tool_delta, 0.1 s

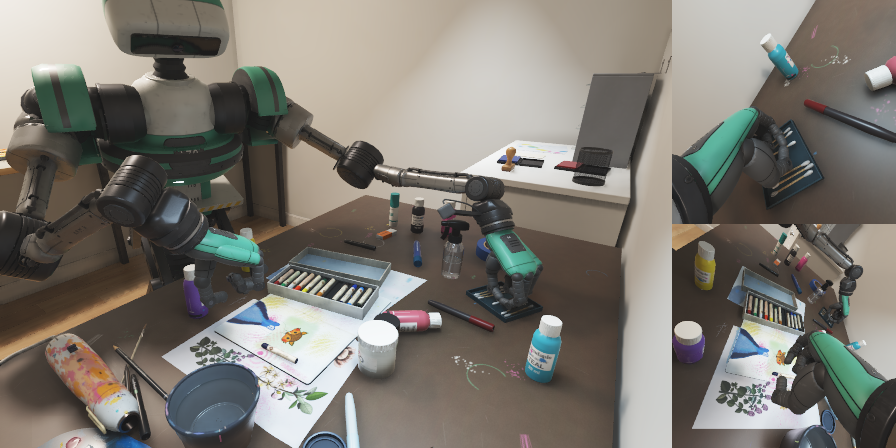R -150 313 472, 1 100 0, 78 -1 63, 10, tips 18 29 106, 17 65 107, 6 43 74, -10 41 66, -22 39 60. L 312 400 588, 0 100 0, -35 0 94, 0, tips 17 -40 106, 19 -52 108, 6 -44 67, -10 -41 60, -22 -41 54. Base. Camera 406, 0 37 93, 100 0 0

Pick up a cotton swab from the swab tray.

R500500500500500500501t500500500i500500500m500500500r500500500l500500500 L500500489500501500500t502493496i502507496m500499499r500499499l500500500 B500500500
